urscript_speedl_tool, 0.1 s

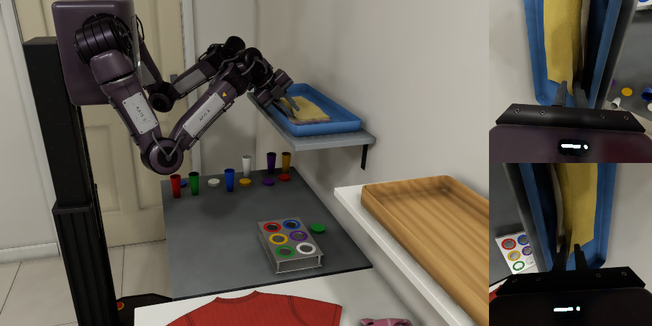R 145 377 1198, 65 74 16, 72 -67 17, 14. L 99 378 1398, 66 74 15, -72 67 -16, 14. Base. Camera 797, 0 42 91, 100 1 0

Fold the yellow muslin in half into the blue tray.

speedl(in_tool([0.001, 0.005, -0.017, 0.05, -0.02, -0.02]), a=5) # right
rq_move(208) # right
speedl(in_tool([0.000, -0.002, -0.012, -0.04, -0.02, 0.02]), a=5) # left
rq_move(209) # left
set_base([0.000, 0.000, 0.00])
